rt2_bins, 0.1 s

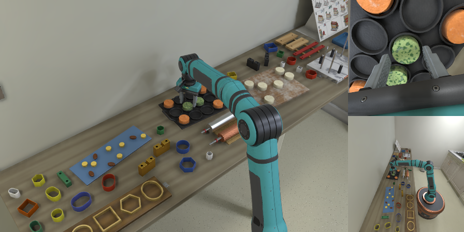R 665 -484 44, 0 0 -100, 100 7 0, 57. Camera 79 742 1181, 35 -65 -67, -88 -48 0

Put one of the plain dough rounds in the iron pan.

0 120 115 134 128 128 137 123
